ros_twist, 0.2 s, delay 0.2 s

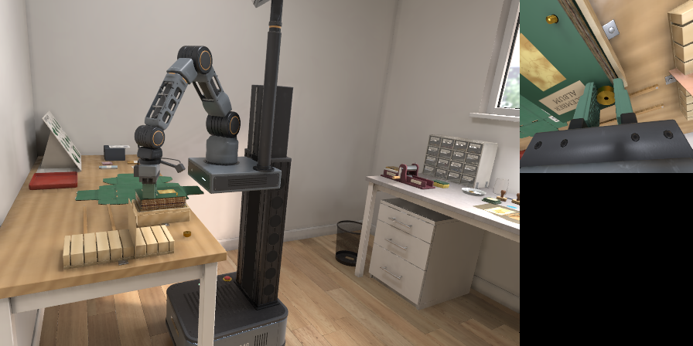R 409 244 106, 0 0 -100, 32 95 0, 22. Base. Camera 613 1355 460, -47 -85 -23, -88 47 8

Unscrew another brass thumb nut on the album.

twist: {linear: {x: 0.002, y: 0.002, z: 0.001}, angular: {x: -0.02, y: 0.03, z: 1.08}}
gripper: {position: 0.037}
cmd_vel: {linear: {x: 0.000, y: 0.000}, angular: {z: 0.00}}
